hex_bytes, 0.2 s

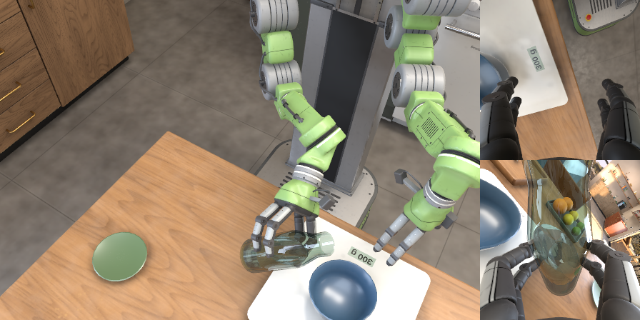R 78 821 422, -37 47 -80, -75 -66 -5, 58, tips 18 -37 146, 18 37 146, -18 40 146, -18 -39 146. L 355 843 475, -7 100 1, 81 5 59, 126, tips 18 74 147, 18 -74 147, -18 -74 147, -18 74 147. Camera 960, 0 78 63, 100 0 0

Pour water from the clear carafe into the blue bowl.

800800800800800800A78800800800800800800800800800800800800800800800800800800000800800800800800800800800800800800800
